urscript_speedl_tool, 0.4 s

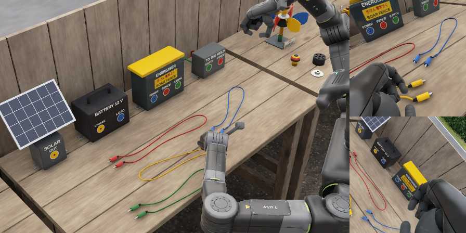R 272 785 1405, 0 100 0, -92 0 40, 10, tips 18 29 107, 18 65 108, 6 43 74, -10 40 66, -22 39 59. L 164 1186 1287, 34 91 25, 47 7 -88, 10, tips 18 -29 106, 18 -65 108, 6 -43 74, -10 -40 66, -22 -39 60. Base. Camera 1236, 0 63 78, 100 0 0

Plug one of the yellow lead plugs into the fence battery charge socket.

speedl(in_tool([-0.001, -0.001, 0.000, 0.00, 0.00, 0.00]), a=5) # right
rq_move(227) # right
set_thumb([0.000, 0.000, 0.000]) # right
set_index([0.000, 0.000, 0.000]) # right
set_middle([0.000, 0.000, 0.000]) # right
set_ring([0.000, 0.000, 0.000]) # right
set_little([0.000, 0.000, 0.000]) # right
speedl(in_tool([-0.009, -0.011, 0.037, 0.01, 0.00, 0.01]), a=5) # left
rq_move(228) # left
set_thumb([0.000, 0.000, 0.000]) # left
set_index([0.000, 0.000, 0.000]) # left
set_middle([0.000, 0.000, 0.000]) # left
set_ring([0.000, 0.000, 0.000]) # left
set_little([0.000, 0.000, 0.000]) # left
set_base([0.000, 0.000, 0.000])
